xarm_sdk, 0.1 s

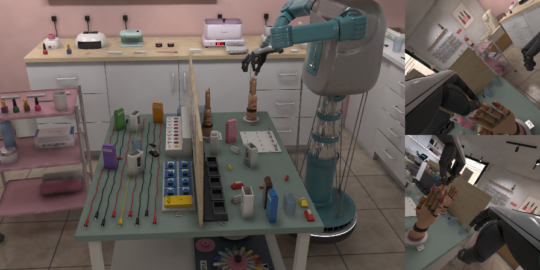R 385 -196 207, 28 36 -89, 84 36 41, 58, tips 15 10 124, 21 83 125, 4 83 125. L 394 -24 275, 20 5 -98, -98 -5 -20, 0, tips 16 -40 124, 17 -52 125, 7 -45 63. Base. Camera 765 1960 921, -5 -89 -45, -100 5 0
right.set_servo_cartesian([385.0, -195.8, 206.8, 155.4, -11.7, 118.4])
right.set_gripper_position(517)
right.move_thumb(14.8, 10.0, 124.2)
right.move_index(21.2, 83.3, 125.5)
right.move_middle(3.6, 83.5, 125.2)
left.set_servo_cartesian([394.0, -24.4, 275.2, -168.4, 2.4, -86.7])
left.set_gripper_position(0)
left.move_thumb(16.2, -40.1, 123.7)
left.move_index(16.9, -52.0, 125.4)
left.move_middle(6.6, -45.3, 62.9)
base.move(0.0, 0.0, 0.0)

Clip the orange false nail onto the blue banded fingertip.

right.set_servo_cartesian([385.0, -195.8, 206.7, 155.4, -11.7, 118.4])
right.set_gripper_position(518)
right.move_thumb(14.8, 10.1, 124.2)
right.move_index(21.2, 83.1, 125.5)
right.move_middle(3.6, 82.8, 125.2)
left.set_servo_cartesian([392.1, -23.6, 271.2, -167.4, 1.5, -86.7])
left.move_thumb(18.8, -51.2, 119.7)
left.move_index(18.6, -40.8, 121.1)
left.move_middle(6.6, -45.4, 62.9)
